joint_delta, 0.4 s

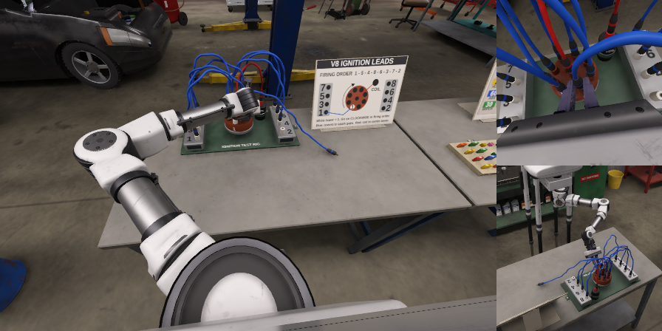R joints -47 95 94 107 -50 -63 -73, 886 -55 146, 72 -1 -69, 0 -100 2, 15. Torso joints 685. Base. Head -6 52. Camera 245 -8 610, 61 -6 -79, -11 -99 0

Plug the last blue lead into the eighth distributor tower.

R502492517498516512488485 T495 B500500500
